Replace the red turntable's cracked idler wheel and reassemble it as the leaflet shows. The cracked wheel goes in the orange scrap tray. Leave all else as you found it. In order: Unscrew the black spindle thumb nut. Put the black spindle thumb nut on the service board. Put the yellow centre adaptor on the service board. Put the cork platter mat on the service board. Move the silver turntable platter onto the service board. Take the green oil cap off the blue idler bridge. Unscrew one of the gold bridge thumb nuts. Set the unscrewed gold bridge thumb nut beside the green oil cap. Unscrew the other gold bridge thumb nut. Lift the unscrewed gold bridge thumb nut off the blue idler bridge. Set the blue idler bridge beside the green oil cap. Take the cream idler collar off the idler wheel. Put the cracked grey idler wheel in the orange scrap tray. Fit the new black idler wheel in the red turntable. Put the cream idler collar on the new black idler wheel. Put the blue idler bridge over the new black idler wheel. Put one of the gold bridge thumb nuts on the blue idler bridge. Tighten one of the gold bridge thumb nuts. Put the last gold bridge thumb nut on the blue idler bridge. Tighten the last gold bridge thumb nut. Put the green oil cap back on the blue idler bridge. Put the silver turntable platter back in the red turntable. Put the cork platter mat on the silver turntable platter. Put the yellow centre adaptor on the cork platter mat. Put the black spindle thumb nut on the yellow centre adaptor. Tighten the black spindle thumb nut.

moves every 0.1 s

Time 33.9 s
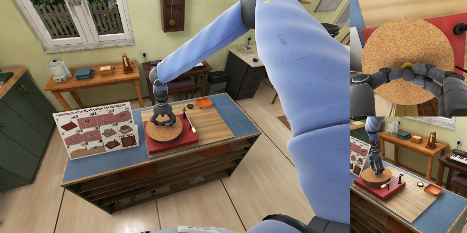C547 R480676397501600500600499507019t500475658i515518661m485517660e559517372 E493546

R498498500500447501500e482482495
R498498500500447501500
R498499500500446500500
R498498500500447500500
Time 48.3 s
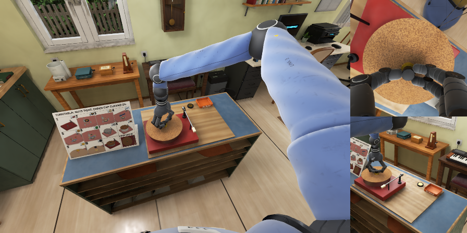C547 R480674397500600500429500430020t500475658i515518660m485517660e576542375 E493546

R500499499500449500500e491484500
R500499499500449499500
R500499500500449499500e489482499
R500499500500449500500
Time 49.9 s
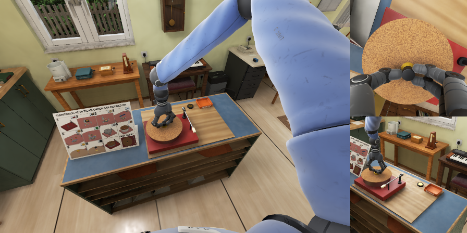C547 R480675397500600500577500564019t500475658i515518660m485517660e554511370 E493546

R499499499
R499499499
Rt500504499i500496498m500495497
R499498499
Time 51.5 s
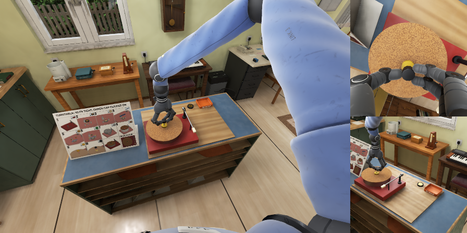C547 R481669397500600500580500560020t500475658i515518660m485517660e565514371 E493546

R535487523500540500500t500505498i500495497e549527502
R545495529500542500500t500506498i500494497m500493496e546523499
R547498532500541500500e541515496
R549499533500541500500
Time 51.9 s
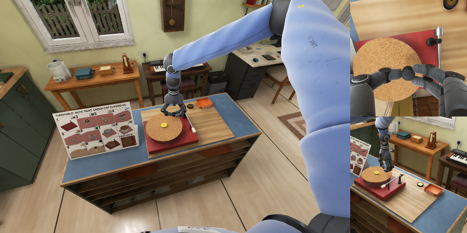C547 R499665409499600500600501499020t500475658i515518660m485517660e584522370 E493546

R548499532500540499500
R549499533501541499500
R547502531501541499500
R545507529501542499500
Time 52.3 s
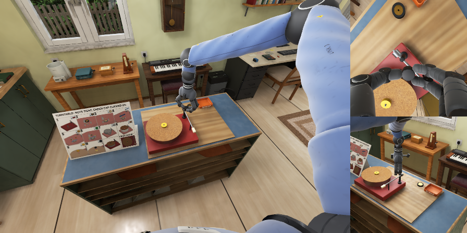C547 R517665422500600500586500449020t500475658i515518660m485517660e599529367 E493546

R538521525501538499500e516527499
R529537520501530500500e508533502
R520550513500523500500
R514556509501521499500
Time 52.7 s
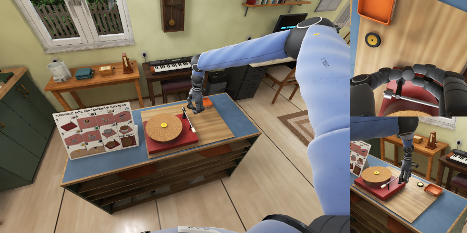C547 R533680433499600499547499412020t500475658i515518660m485517660e604542367 E493546

R510554506501518499500
R507549503501514500500
R504535501502508500500
R501521499
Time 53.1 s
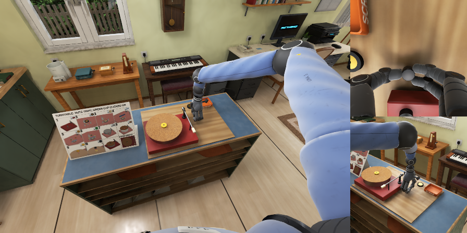C547 R537701435500600499527499404020t500475658i515518660m485517660e602557368 E493546

R498508499
R498501499t500504499i500496498m500494497
hold
hold
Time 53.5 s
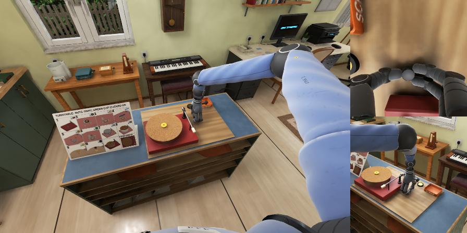C547 R537703435500600500527500404020t500475658i515518660m485517660e602559368 E493546

R499499499t500504499
Rt500502499i500498499m500497498
Rt500500499i500501500m500501500
Rt500498500i500502500m500502500
Rt500497500i500503500m500503500
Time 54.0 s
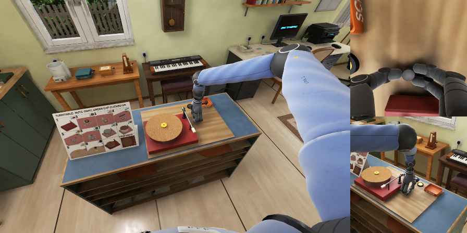C547 R537704435500600500527500404022t500474658i515519660m485518660e602559368 E493546

Rt500496500i500504500m500504500
Rt500492500i500510500m500511500
Rt500493501i500511500m500512500
Rt500496501
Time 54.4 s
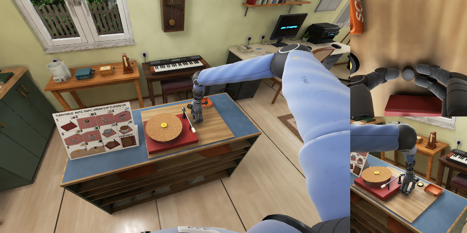C547 R537703435500600500527500404039t500467658i515528660m485528660e602559368 E493546

Rt500499500m500505500
hold
R499492499e497496501
R499482499
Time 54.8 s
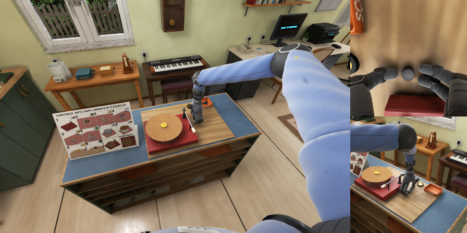C547 R537703435500600500527500404044t500465658i515532660m485532660e602558368 E493546

R497468498
R495456495
R491447493
R488442492e503468497
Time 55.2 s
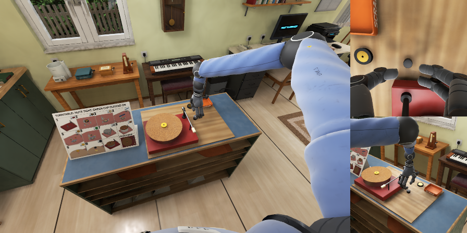C547 R536689434500600501527501404044t500466658i515532660m485532660e606548367 E493546

R482445488e499470498
R473451482e493474500
R463466475e487484503
R455482470e479494507
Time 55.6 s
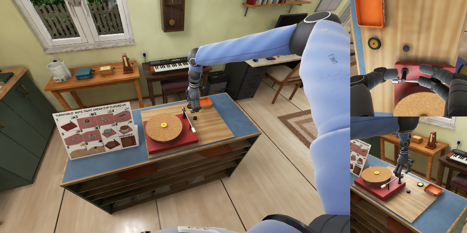C547 R525667427500600501527501404044t500466658i515532660m485532660e604536366 E493546

R450494467e475501509
R448498465e472505510
R450499465e473504509
R450499465e470504509
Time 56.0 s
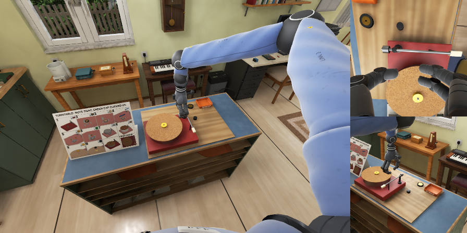C547 R504665413500600501527500404044t500466658i515532660m485532660e594536370 E493546

R449498465e468505509
R449499465e465507509
R457504471e471508507
R469514479e476514506
